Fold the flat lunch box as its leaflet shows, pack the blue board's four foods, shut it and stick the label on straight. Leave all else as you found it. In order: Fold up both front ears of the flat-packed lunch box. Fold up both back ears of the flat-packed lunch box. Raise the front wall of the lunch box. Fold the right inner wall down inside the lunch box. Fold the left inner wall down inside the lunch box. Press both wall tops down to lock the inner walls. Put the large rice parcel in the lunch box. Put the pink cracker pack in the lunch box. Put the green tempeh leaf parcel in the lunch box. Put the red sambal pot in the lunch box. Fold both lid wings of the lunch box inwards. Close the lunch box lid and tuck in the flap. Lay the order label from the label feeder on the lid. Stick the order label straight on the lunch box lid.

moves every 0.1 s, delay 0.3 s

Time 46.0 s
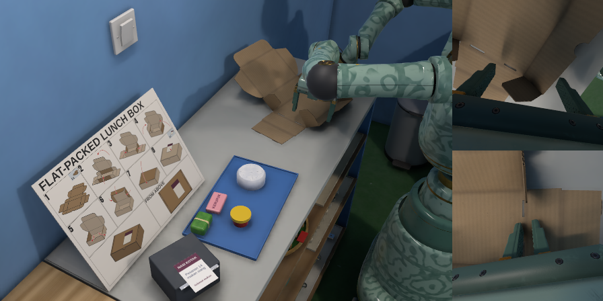C539 R585739618463591521550500587016e650665659 L567729574494600504591507460103e560654503

R511455501495501493497
R517467514491499492500
R524479526487498491497
R529491535485499491500
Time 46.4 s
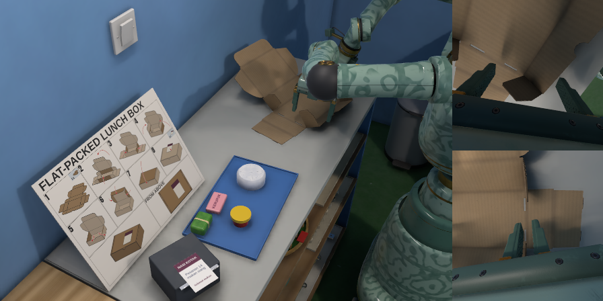C539 R588723617470594517550501587014e651656661 L567729574494600504591507460103e560655503

R529499539486499492497 L501499500501500500500
R528508541488499492500 L500500497506500496500
R525513540491499493495 L498500495512500493500
R520513532494500494500 L497500493516500491500
